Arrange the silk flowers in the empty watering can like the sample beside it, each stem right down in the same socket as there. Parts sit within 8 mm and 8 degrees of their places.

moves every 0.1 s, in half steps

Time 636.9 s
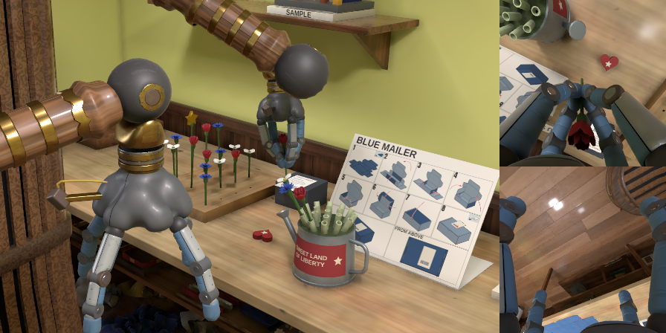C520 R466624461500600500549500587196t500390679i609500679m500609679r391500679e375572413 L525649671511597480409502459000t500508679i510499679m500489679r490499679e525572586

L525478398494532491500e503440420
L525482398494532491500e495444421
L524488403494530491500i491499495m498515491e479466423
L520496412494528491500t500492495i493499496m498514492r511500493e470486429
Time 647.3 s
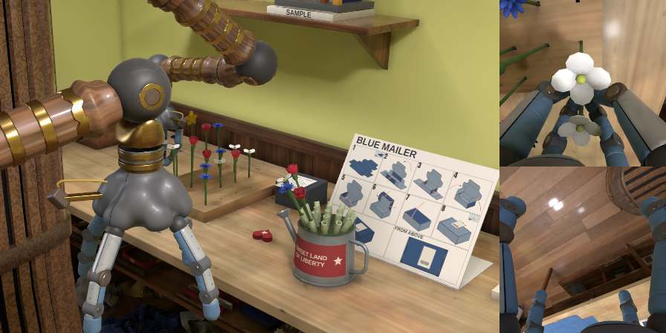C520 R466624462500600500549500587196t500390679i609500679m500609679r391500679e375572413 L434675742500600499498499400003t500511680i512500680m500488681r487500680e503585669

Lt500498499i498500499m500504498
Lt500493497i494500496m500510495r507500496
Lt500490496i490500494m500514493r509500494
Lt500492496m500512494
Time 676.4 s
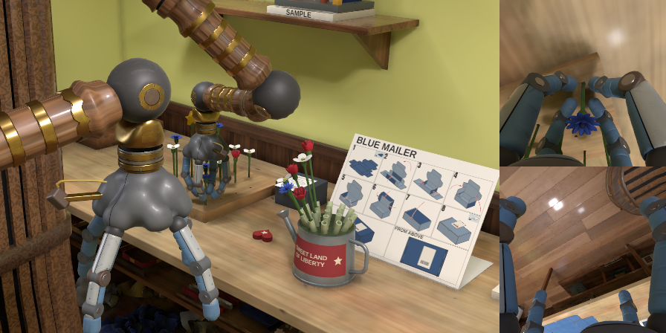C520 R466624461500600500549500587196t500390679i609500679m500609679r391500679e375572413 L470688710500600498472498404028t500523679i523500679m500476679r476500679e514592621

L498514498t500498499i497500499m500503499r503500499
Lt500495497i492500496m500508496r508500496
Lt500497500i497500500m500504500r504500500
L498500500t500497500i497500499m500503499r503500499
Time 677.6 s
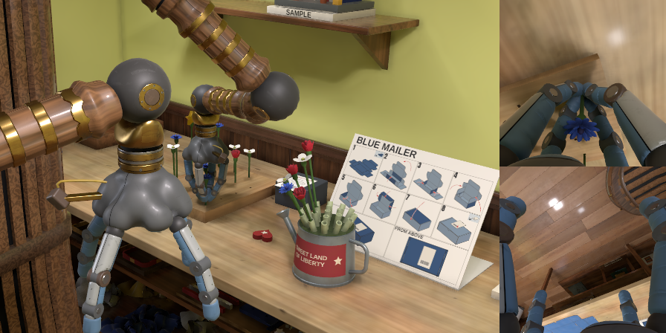C520 R466624461500600500549500587196t500390679i609500679m500609679r391500679e375572413 L470689709500600499472499404002t500510680i511500680m500488680r489500680e514593620

L498490500t500496498i494500497m500505497r506500497
L498482500t500493496i489500494m500509494r510500494
L498470500t500489494i485500491m500513491r514500491e514484499
L498460500
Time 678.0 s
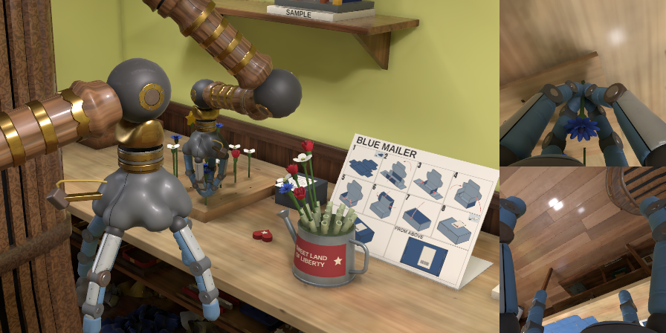C520 R466624461500600500549500587196t500390679i609500679m500609679r391500679e375572413 L470684709500600499472499404000t500509679i510500680m500489679r490500679e515592620

L498456500
L498460500m500512493
L498474500
hold
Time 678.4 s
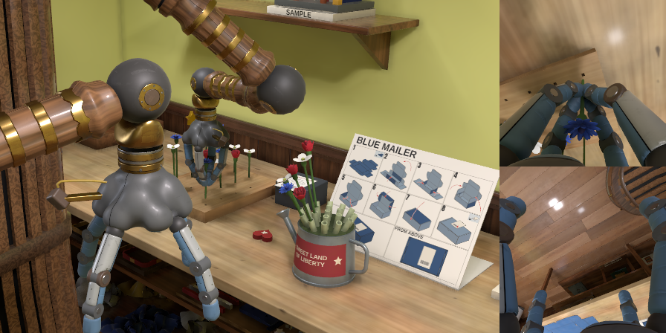C520 R466624461500600500549500587196t500390679i609500679m500609679r391500679e375572413 L470677709500600499472499404000t500509679i509500680m500490679r490500679e517589620

hold
hold
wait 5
L510482492496500499500
L524466480490504500500
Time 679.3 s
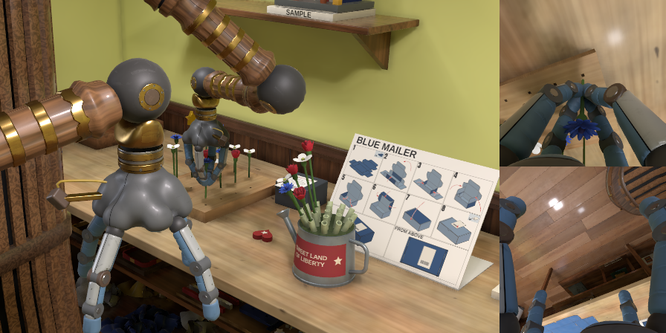C520 R466624462500600500549500587196t500390679i609500679m500609679r391500679e375572413 L471676709500600497472498404000t500509679i509500680m500490679r490500679e518589620

L542460468488506501500e525468482
L558460457485506499500e531462473
L571460448483506498500e529460465
L576462443483508498500e528460461
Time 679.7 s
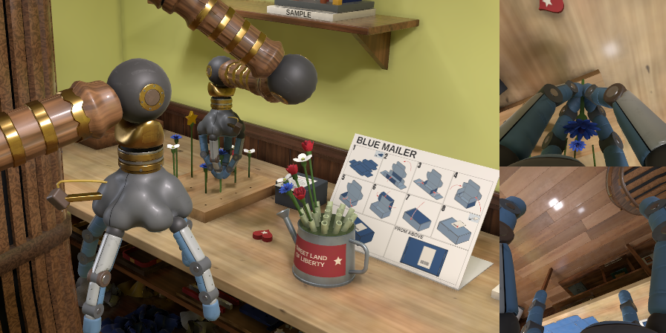C520 R466624461500600500549500587196t500390679i609500679m500609679r391500679e375572413 L484667699501599487467488406000t500509679i509500680m500490679r490500679e523581615

L578466442483508498500e526458462
L578468442481508498500e523460464
L576468443481508496500e521458467
L576470443481506496500e522458469
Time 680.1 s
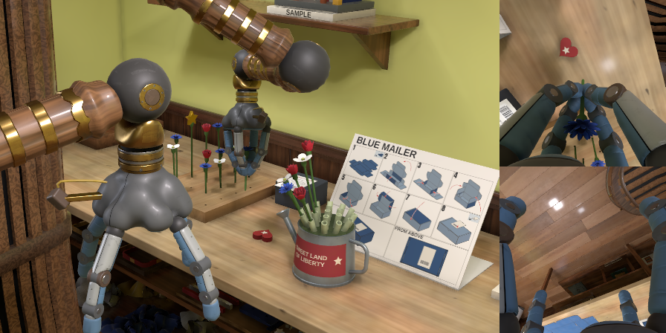C520 R466624461500600500549500587196t500390679i609500679m500609679r391500679e375572413 L501660686501597475461477411000t500509679i509500680m500490679r490500679e529572606

L578472442483506496500e520458469
L577472440483508496500r512501493e518458470
L577472438481508496500e526440478
L577472440483506496500e530426487
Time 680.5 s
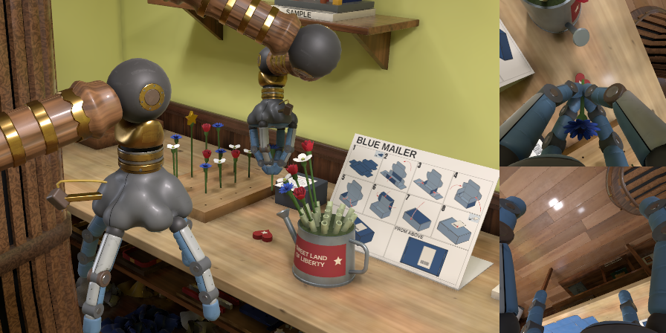C520 R466624461500600500549500587196t500390679i609500679m500609679r391500679e375572413 L518654672502593462456467417000t500509679i509500680m500490679r490500679e533562600

L577474440483506496500e523436483
L575478439483508496500e511458477
L568484438485506495500e507468476
L561490442485504495500e506472480
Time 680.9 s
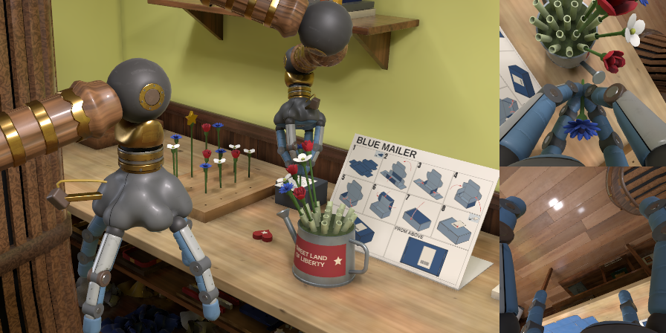C520 R466624461500600500549500587196t500390679i609500679m500609679r391500679e375572413 L536649658502587451451459423000t500509679i509500680m500490679r490500679e537551596

L543502452487504495500e502486489
L525510466491504496500
L511508483495502497500
hold
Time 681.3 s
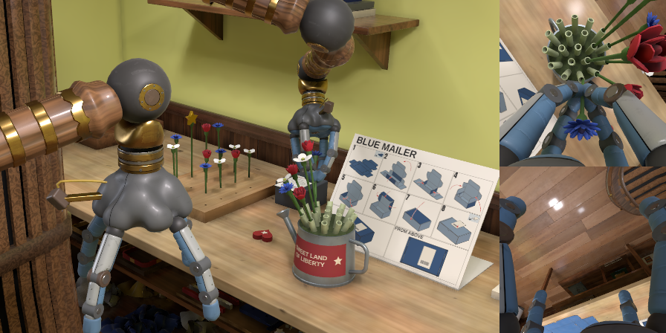C520 R466624461500600500549500587196t500390679i609500679m500609679r391500679e375572413 L543651650503584445448455428000t500509679i509500680m500490679r490500679e537549594

hold
hold
L498498502504500499500
L498500502506502501500
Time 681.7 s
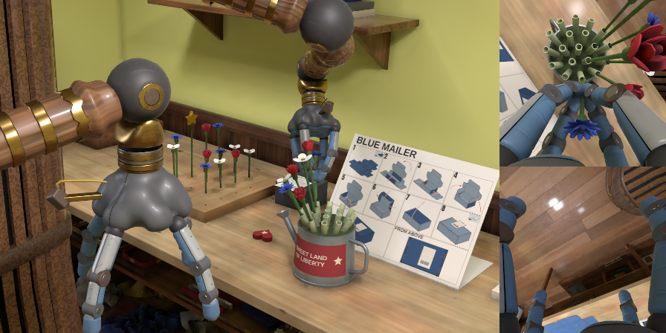C520 R466624462500600500549500587196t500390679i609500679m500609679r391500679e375572413 L543651650503584446448455427000t500509679i509500680m500490679r490500679e537549593

L498502500
L498506498502500500500
L499510494
L501512494
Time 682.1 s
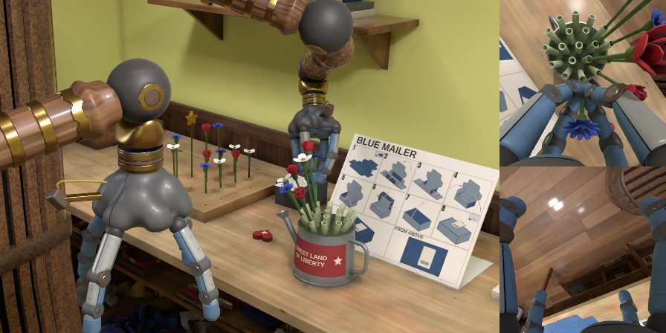C520 R466624461500600500549500587196t500390679i609500679m500609679r391500679e375572413 L543652649503585448447457427000t500509679i509500680m500490679r490500679e536550592

L499510494
L496508493
L494508491
L494508489
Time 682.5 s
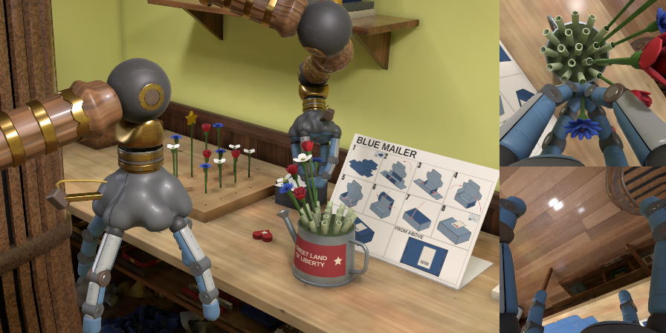C520 R466624461500600500549500587196t500390679i609500679m500609679r391500679e375572413 L543654648503585448447457427000t500509679i509500680m500490679r490500679e536551591

L494508489
L494510491
L496514491
L498514492
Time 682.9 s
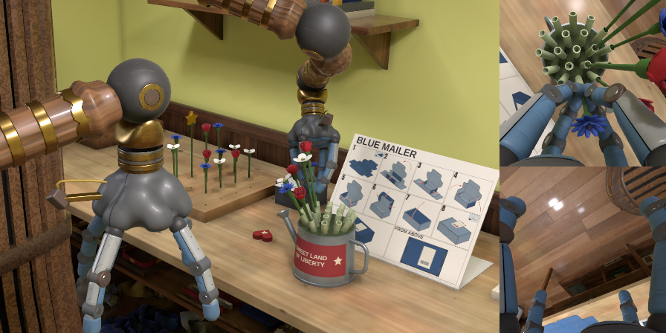C520 R466624461500600500549500587196t500390679i609500679m500609679r391500679e375572413 L542657646503585448447457427000t500509679i509500680m500490679r490500679e535552589

L499508496
hold
hold
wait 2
Lt500495497i493500496m500506497r506501497
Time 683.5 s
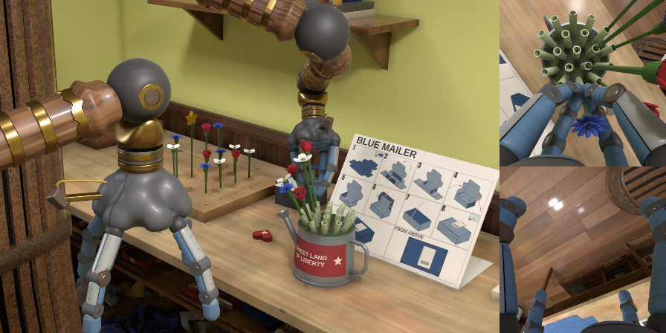C520 R466624461500600500549500587196t500390679i609500679m500609679r391500679e375572413 L542658645503585448447457427000t500509679i509500680m500490679r490500679e534553589

Lt500499500i499500500m500501500r501500500
Lt500501500i501500500m500499500r499500500
Lt500501500i502500500m500498500r499500500
Lt500502499i502500499m500498499r498500499
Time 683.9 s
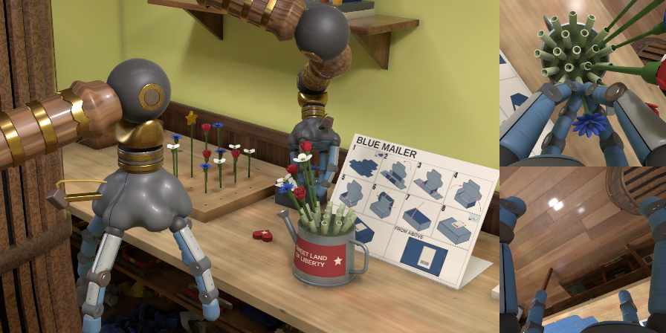C520 R466624461500600500549500587196t500390679i609500679m500609679r391500679e375572413 L542658645503585448447457427004t500511680i511500680m500488679r488500680e534553589

Lt500503499i503500499m500497499r497500499
Lt500508499i508500499m500491499r492500499
Lt500509500i509500500m500491501r492500500
Lm500494501
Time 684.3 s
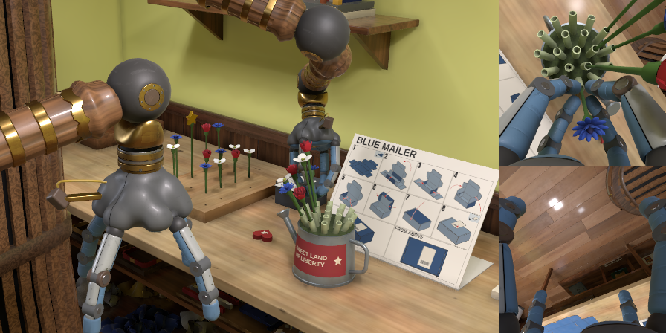C520 R466624461500600500549500587196t500390679i609500679m500609679r391500679e375572413 L542658645503585448447457427020t500520679i519500679m500480679r481500679e534553589

hold
Lr499500500
hold
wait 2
L516496507e506490507
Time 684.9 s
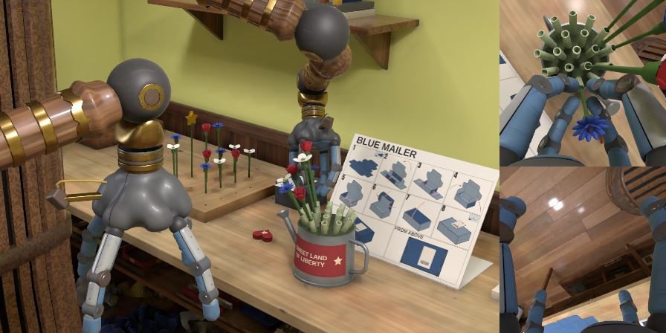C520 R466624461500600500549500587196t500390679i609500679m500609679r391500679e375572413 L543658645503585448448457427022t500521679i521500679m500479679r479500679e534553589

L534494513
L542494515
L545492519
L547490520
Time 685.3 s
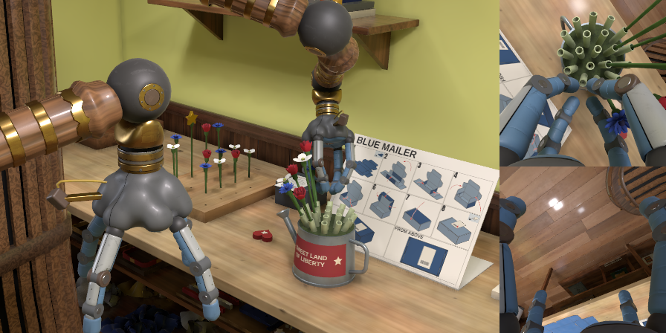C520 R466624461500600500549500587196t500390679i609500679m500609679r391500679e375572413 L553657649502585448447457427022t500521679i521500679m500479679r479500679e536551593

L544488523502498500500t500502500i502500500m500497500r498500500
L529480539510492500500e509482512
L508474556518486500500r498500500
L481472572520484500500t500504500i504500500m500496500r496500500
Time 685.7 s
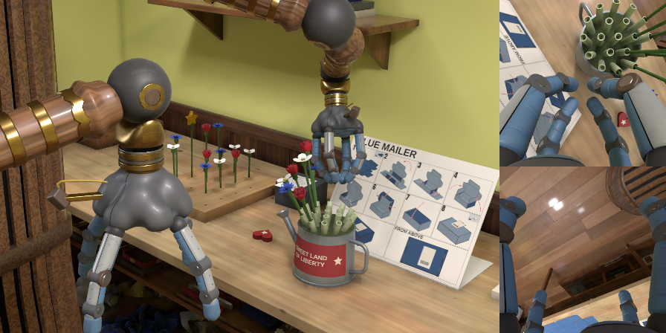C520 R466624462500600500549500587196t500390679i609500679m500609679r391500679e375572413 L558653659505590456453463420027t500523679i523500679m500477679r477500679e538548596

L456478581519484502500t500502500i502500500m500498500r497500500
L440486583515486503500t500505500i506500500m500495500r494500500e501506524
L434492582515488503500t500502499i502500499m500498500r498500500e500510531
L431498578513490503500t500505499i506500499m500494500r494500500e499516531
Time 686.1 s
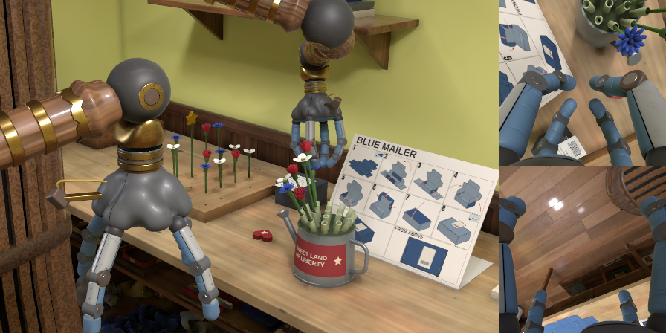C520 R466624462500600500549500587196t500390679i609500679m500609679r391500679e375572413 L545650677507594467462472412035t500528679i527500679m500473679r473500679e538550602

L428502575513492505500t500502500i502500500m500498500r498500500e497522533
L426504573513492505500t500505500i506500500m500494500r494500500e495524534
L425506571513492503500e494526538
L426508573511492504500t500503500e493526542
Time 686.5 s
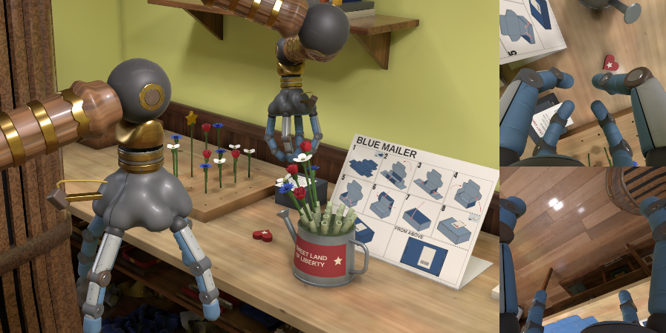C520 R466624461500600500549500587196t500390679i609500679m500609679r391500679e375572413 L529652694506597476469479407046t500533679i532500678m500467679r467500679e537555611

L425510571511494506500e491528543
L425510571511494506500e489528543
L423512572511492504500e487528546
L425512571511492504500e486526548
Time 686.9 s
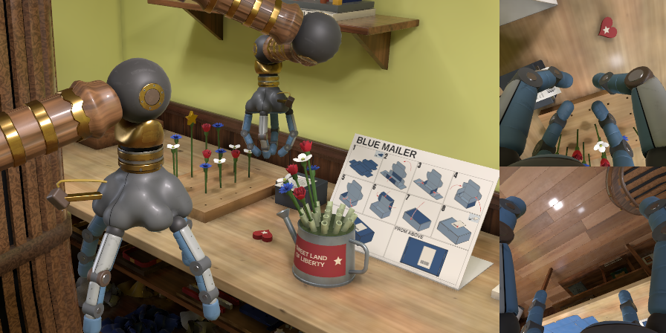C520 R466624462500600500549500587196t500390679i609500679m500609679r391500679e375572413 L513655710504599484475486404047t500533679i533500678m500466679r466500679e535561622

L425512569511494504500e483526547
L425512569513494503500e480528547
L423514570513494503500e478528550
L425516569511494502500e476526552
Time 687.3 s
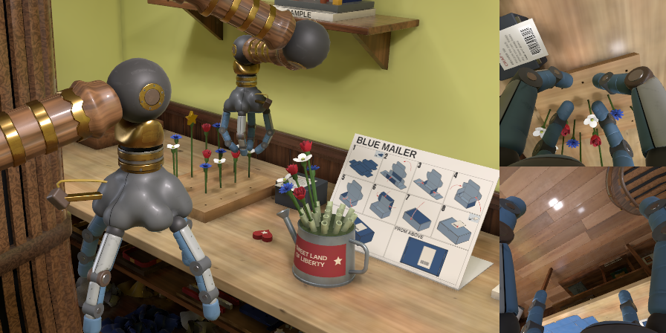C520 R466624462500600500549500587196t500390679i609500679m500609679r391500679e375572413 L497658726502600492479493402048t500533679i533500678m500466679r466500679e530567635

L425516569511494504500e475526553
L430518564511494504500e473524547
L438524556511494502500e474524540
L455526540509494502500
